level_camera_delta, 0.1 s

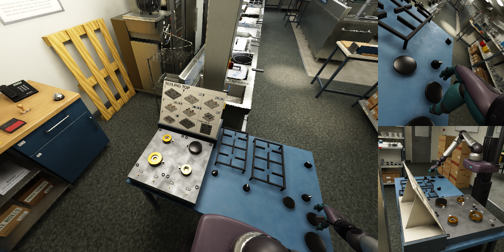R 639 847 139, 0 100 0, 50 0 86, 78, tips 15 0 124, 23 93 126, 6 93 126, -10 40 66, -21 39 60. Base. Camera 886, 0 75 66, 100 0 0

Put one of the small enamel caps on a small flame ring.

R500500500500500500488t500511501i500493500m500495500r500501498l500501498 B500500500
